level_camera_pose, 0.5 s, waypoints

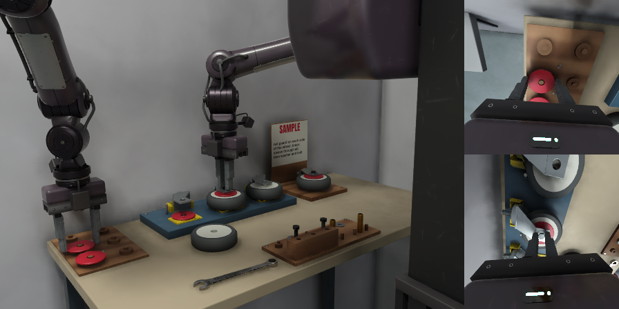R -25 282 1027, 0 100 0, 78 0 -63, 13. L -316 335 817, 0 100 0, 81 0 58, 55. Base. Camera 1202, -1 20 98, 100 3 0
R494571507500600500578500437013 L421584454500600500581500558055 B500500500

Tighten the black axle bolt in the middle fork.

R494571507500600500577500436027 L421584454500600500581500558050
